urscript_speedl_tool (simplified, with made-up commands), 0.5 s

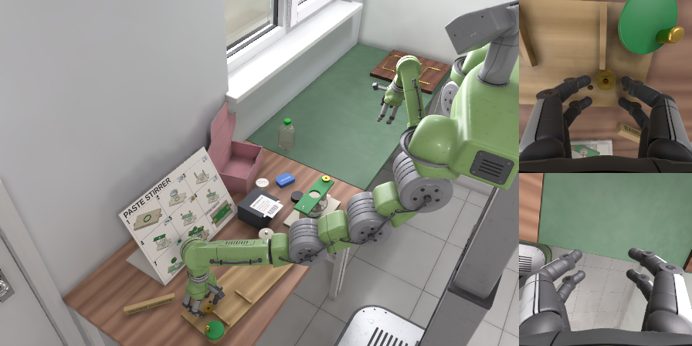R 500 1005 1490, -7 94 34, 28 -30 91, 66, tips 19 -41 147, 18 41 147, -18 41 147, -18 -41 146. L -170 1239 776, 1 100 0, -64 0 -77, 42, tips 19 29 147, 18 -29 147, -18 -29 146, -18 29 146. Base. Camera 1275, 0 67 75, 100 0 0

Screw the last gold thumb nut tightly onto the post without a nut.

right: speedl(in_tool([0.000, 0.000, 0.000, 0.00, 0.00, 0.00]), a=5)
right: rq_move(121)
right: set_thumb([0.000, 0.000, 0.000])
right: set_index([0.000, 0.000, 0.000])
right: set_middle([0.000, 0.000, 0.000])
right: set_ring([0.000, 0.000, 0.000])
left: speedl(in_tool([0.000, 0.000, 0.007, 0.00, 0.00, 0.00]), a=5)
left: rq_move(171)
left: set_thumb([-0.001, -0.006, 0.001])
left: set_index([0.000, 0.003, 0.000])
left: set_middle([0.000, 0.000, 0.000])
left: set_ring([0.000, 0.000, 0.000])
set_base([0.000, 0.000, 0.000])
